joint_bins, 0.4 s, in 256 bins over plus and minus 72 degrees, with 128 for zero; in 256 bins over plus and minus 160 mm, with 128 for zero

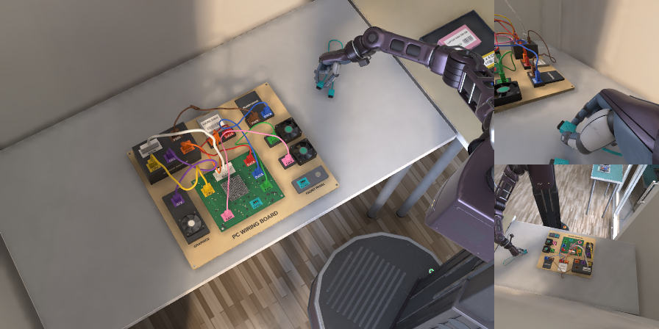R joints 36 47 -46 56 112 -45 -29, 544 -280 43, -8 54 -84, 98 19 3, 6, tips 17 27 104, 13 52 105, 6 38 53, -8 34 48, -18 35 43. Torso joints 737. Base. Camera 248 655 1583, 20 -35 -92, -83 -56 3

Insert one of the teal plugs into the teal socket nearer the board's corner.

131 152 108 185 90 151 171 0 129 133 126 129 123 126 128 128 128 127 129 127 128 128 128 128 128 128 128
